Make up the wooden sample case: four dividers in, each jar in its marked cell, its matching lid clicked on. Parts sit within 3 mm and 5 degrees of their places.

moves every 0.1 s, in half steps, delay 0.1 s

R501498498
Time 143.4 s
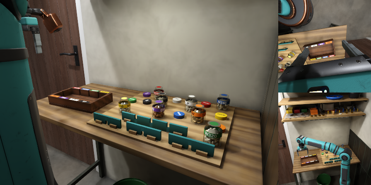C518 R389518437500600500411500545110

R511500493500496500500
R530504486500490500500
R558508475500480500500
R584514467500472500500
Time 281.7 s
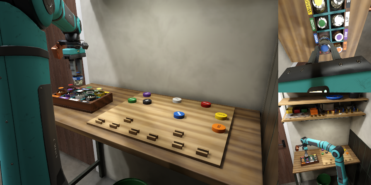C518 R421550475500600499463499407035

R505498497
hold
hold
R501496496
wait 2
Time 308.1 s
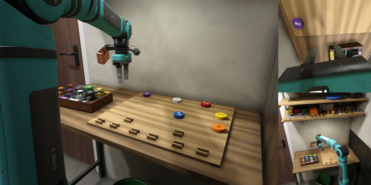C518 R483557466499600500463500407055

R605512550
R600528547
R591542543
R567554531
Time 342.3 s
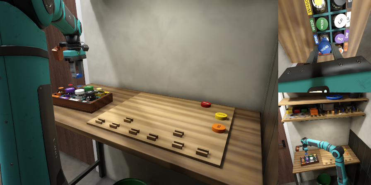C518 R422552475500600500463500407042

hold
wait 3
R501512496
R501528498
R501544498
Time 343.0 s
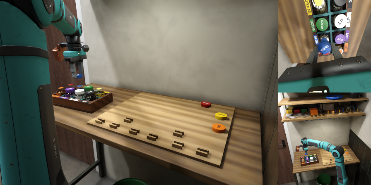C518 R422553475500600500463500407042

R501550498
R501542498
R500530498
R500522498
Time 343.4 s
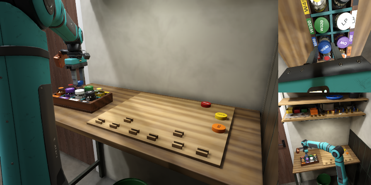C518 R422562475500600500463500407042

R499520496
R501520498
R501520498
R501516498
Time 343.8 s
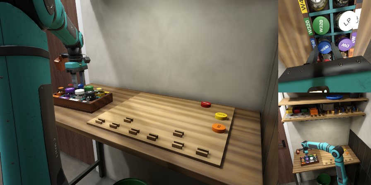C518 R422566475500600500463500407042

R501514498
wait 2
R501504498
R501492498
R501486496
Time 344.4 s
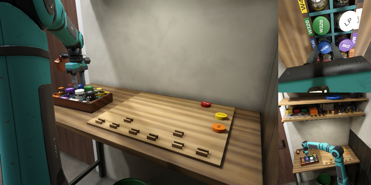C518 R422566475500600500463500407042

R501482496
hold
hold
hold
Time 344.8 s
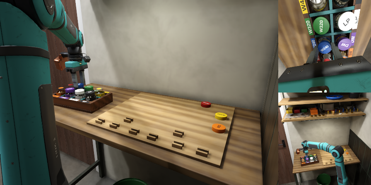C518 R422564475500600500463500407042

hold
R500496498
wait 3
R501504498
R501510498
R501510498
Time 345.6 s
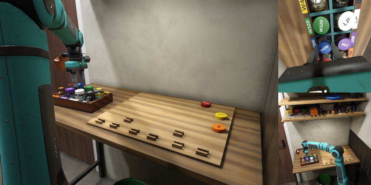C518 R422565475500600500463500407042

R500506498500500500513
hold
hold
hold
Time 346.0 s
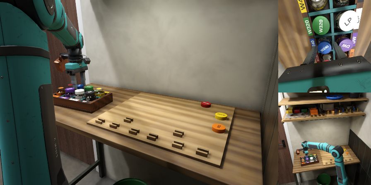C518 R422567475500600500463500407055

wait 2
R503478495
R509458494
R536444489
R570448483500498500500
R601464477
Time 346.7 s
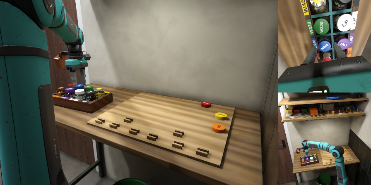C518 R424561474500600500463500407055

R616480471500498500500
R624492469500498500500
R626496469
R628498468500498498500
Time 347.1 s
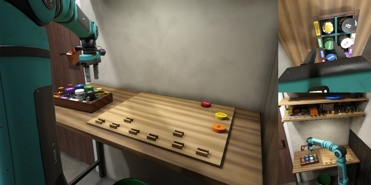C518 R444556470499600500465500406055

R629498470
R629500470500498498500
R626498469500498498500
R626498469
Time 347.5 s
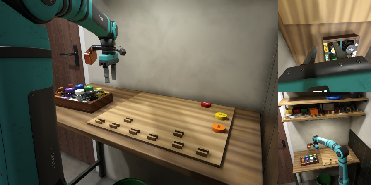C518 R468556465499600500466500406055

R626498469501498498500
R629498470501496498500
R629498470
R629498470500498498500
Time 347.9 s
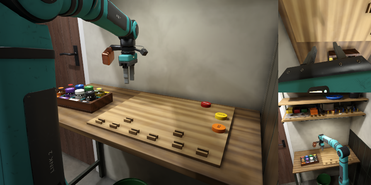C518 R491556459500600500467500406055

R627498470
R626498469500498498500
R626498469
R629500470500498498500
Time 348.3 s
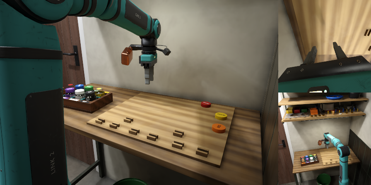C518 R515556454500600501469500405055

R629500470500498498500
R627500470
R627498470500498498500
R627502470
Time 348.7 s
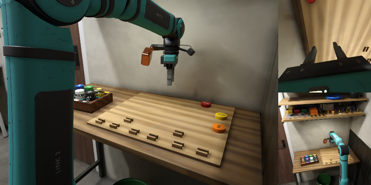C518 R539556448500600501470501405055

R625510471500498498500
R621524472498498499500
R615536473
R592554479500498498500
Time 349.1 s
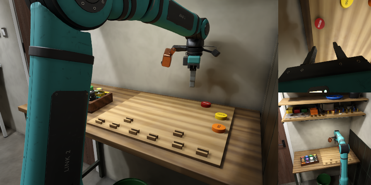C518 R562558443500600501471500404055

R562562484
R529556493
R510540498
R500520500
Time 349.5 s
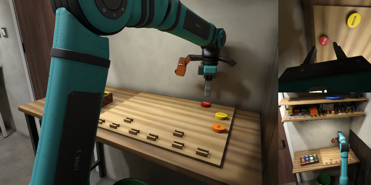C518 R575569440500600500472500404055

hold
hold
R498498499
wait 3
R496498501
hold
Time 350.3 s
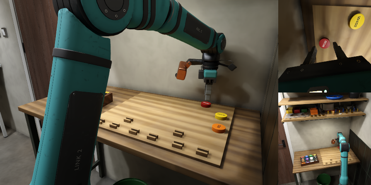C518 R576572440500600500472500404055

hold
hold
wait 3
R496508501
R496522501498500500500
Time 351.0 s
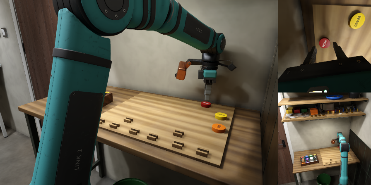C518 R576572440500600500472500404055

R496534501
R496540499
R498532499
R498522499
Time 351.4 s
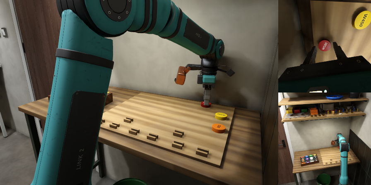C518 R575579440500600499472499404055

hold
hold
hold
R498498499500500500460
R498498499500500500460
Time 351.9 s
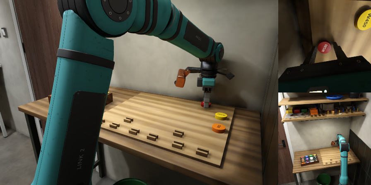C518 R575581440500600499472499404055

R498498500500500500460
R498498500500500500490
R498498500500500500490
R498498499500500500490
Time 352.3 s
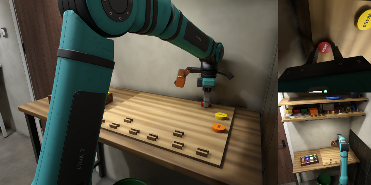C518 R575581440500600499472499404042

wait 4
R498478499
R498454499
R490420500
R478398503
R455390509
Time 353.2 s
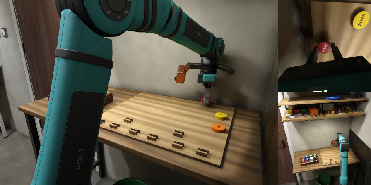C518 R575574440500600499472499404042

R434396516
R411416522
R395434524
R383458527500502500500
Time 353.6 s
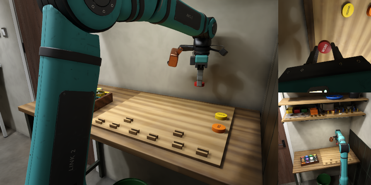C518 R564555443500600499472499404042

R379472528
R376486531
R376490531502502501500
R373496530
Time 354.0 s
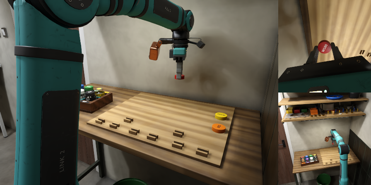C518 R542549449501600499471499404042

R375498529
R375498529500502502500
R376500531
R375498529500502502500
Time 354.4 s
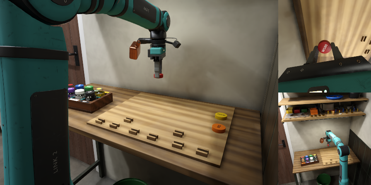C518 R519549454501600499470500405042

R375500529
R375498529500502502500
R376498531
R376498531500502502500
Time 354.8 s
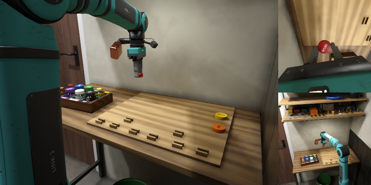C518 R496549460501600499468499405042

R376500531
R375500529500502502500
R375498529
R375498529502502501500
